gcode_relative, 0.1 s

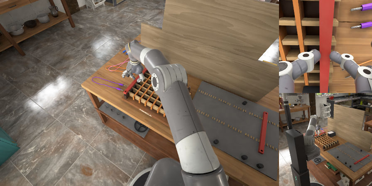R 593 546 114, 9 3 -100, 10 99 4, 16, tips 0 -22 175, 30 95 176, 0 18 177, -30 97 176. Base. Camera 4 192 872, 52 28 -81, 48 -88 0

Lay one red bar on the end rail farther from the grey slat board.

G91 G1 X-0.6 Y0.3 Z-5.5 A0.0 B0.0 C0.0 S1.2
